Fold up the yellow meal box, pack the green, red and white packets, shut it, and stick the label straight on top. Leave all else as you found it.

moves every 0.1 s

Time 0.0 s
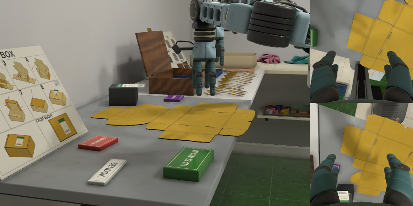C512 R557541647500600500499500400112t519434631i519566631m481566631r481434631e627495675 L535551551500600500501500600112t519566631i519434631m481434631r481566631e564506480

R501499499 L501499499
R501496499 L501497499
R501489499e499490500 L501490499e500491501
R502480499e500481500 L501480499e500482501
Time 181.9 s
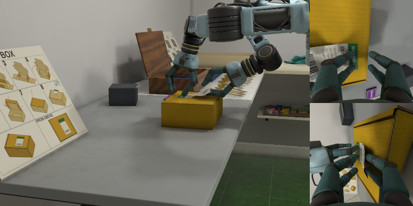C512 R546559603416547526545588487016t519484631i519516631m481517632r481484631e586491652 L521562611476597507407475528031t519524631i519477631m481477631r481524631e547506532

R510498496 L500510500i500490502
R512498495e499497496 Lm500488502
R514498494e499493493
R513498495e500492492 Li500490503
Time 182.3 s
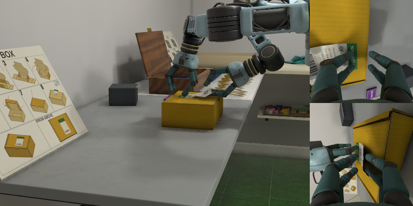C512 R548559603416547526545588487016t519484631i519516631m481517632r481484631e585491651 L521562611476597507407475528032t519524631i519475631m481475631r481524631e547506532

hold
Lm500489502
R499500501
Lm500488502
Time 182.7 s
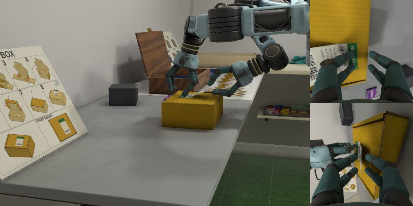C512 R551559602415547526545588487016t519484631i519516631m481516631r481484631e585489649 L521562611476597507407475528031t519524631i519476631m481476631r481524631e547506532

hold
hold
R509499497 Li500489503
R519497495e499495490 L500509499m500488502
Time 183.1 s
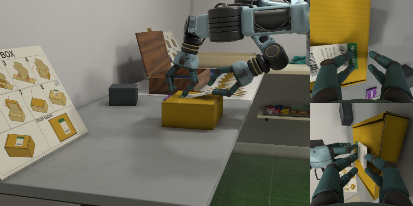C512 R551559602416547526545588487016t519484631i519516631m481516631r481484631e585490649 L521562611476597507407475528031t519524631i519476631m481476631r481524631e547506532

R527495498499500498500e501488488 L501500499500500498500
R529493503499500496500t500493500i500506499m500507500r500494500e502485497 L504492498499500495500
R530491509498500494500t500491500i500509499m500510500r500491500e504487508 L516489494497500489500m500488502
R531490513498500493500t500494500i500506499m500506500r500494500 L528490491495500485500m500493501
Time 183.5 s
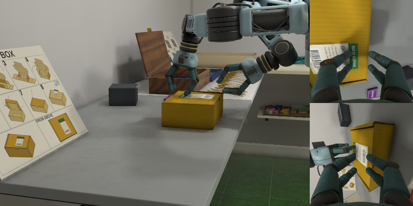C512 R560557602417550525548586486025t519479631i519520631m481520631r481480631e586486648 L522561611482598505406481528039t519524631i519469633m481467632r481524631e547505532

R530489515498500493500t500487500i500514500m500514500r500486500 L534497490495500485500i500503499m500506499
R525490514499500494500 L531506491496500488500i500508498m500510499
R516493510499501496500 L521514494498500492500i500509498
L511518497m500506499
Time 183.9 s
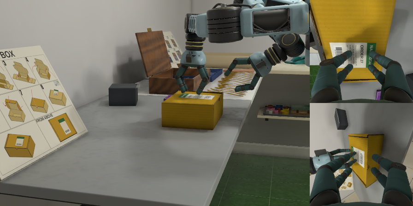C512 R568554606420556523554583484048t519468631i519531631m481531631r481469631e588483654 L532561608495600501404495528036t519524631i519471632m481471632r481524631e547507532

L504514498i500503499
L502506499
L502498499
L504491499
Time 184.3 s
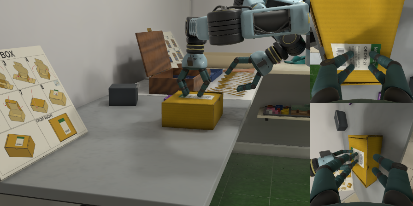C512 R569553607421557524554582484052t519466631i519534631m481534631r481466631e588483654 L533564607497600501404497528033t519525631i519476631m481476631r481525631e547508531

L514490496
L524493493
L524504493
L516513495
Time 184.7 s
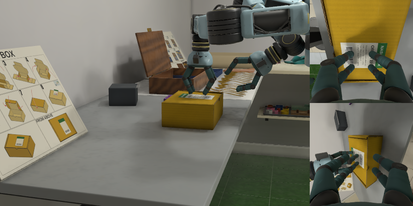C512 R569553607421557524555582484052t519466631i519534631m481534631r481466631e588483654 L539562606497600501404497528032t519524631i519476631m481476631r481525631e547507529

L507514498
L503507499
L502493499
L501479498
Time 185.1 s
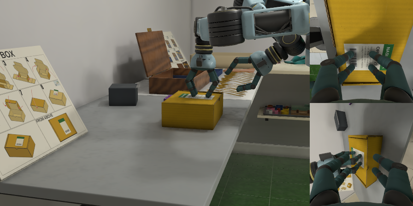C512 R569553607421557524555582484052t519466631i519534631m481534631r481466631e588483654 L541564605497600501404497528032t519525631i519476631m481476631r481525631e547508528

L500464490
L499455480t500506500i500494500m500494500r500506500
L497456468t500518500i500482500m500482500r500518500
L495462459i500482500m500482500
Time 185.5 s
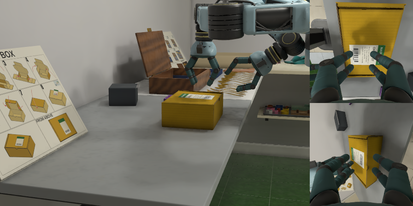C512 R569553607421557524555582484052t519466631i519534631m481534631r481466631e588483654 L540552600497600501404497528044t519531631i519471631m481471631r481530632e547503523

L493470451t500512500
L493478448
L495486461
L498493478
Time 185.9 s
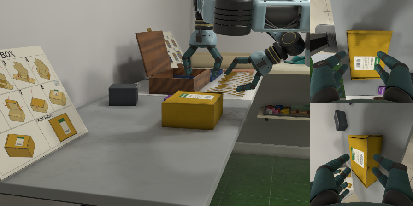C512 R568553607421557524555582484052t519466631i519534631m481534631r481466631e588483654 L538544585497600502404497528068t519542631i519458631m481458631r481542631e549500509

hold
hold
L501499500
hold
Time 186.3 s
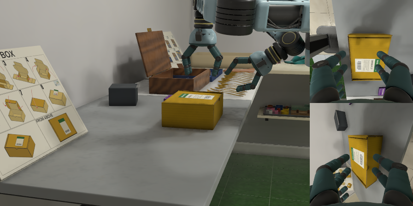C512 R568553607421557524555582484052t519466631i519534631m481534631r481466631e588483654 L537543583498600501404498528069t519543631i519457631m481458631r481542631e549500507

hold
hold
R502500500
hold
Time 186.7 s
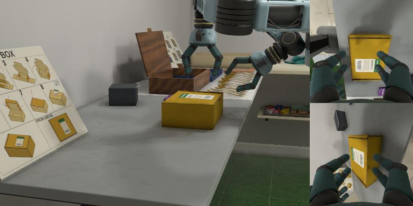C512 R569553607421557524555582484052t519466631i519534631m481534631r481466631e588483654 L537543583498600501404498528069t519543631i519457631m481458631r481542631e549500507

hold
R502499500
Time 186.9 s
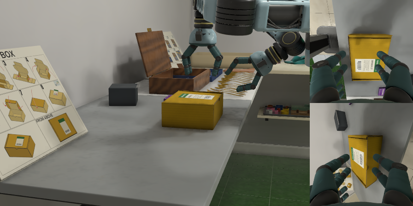C512 R569554607421557524555582484052t519466631i519534631m481534631r481466631e588483654 L537543583498600501404498528069t519543631i519457631m481458631r481542631e549500507

hold
hold
hold
hold
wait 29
done
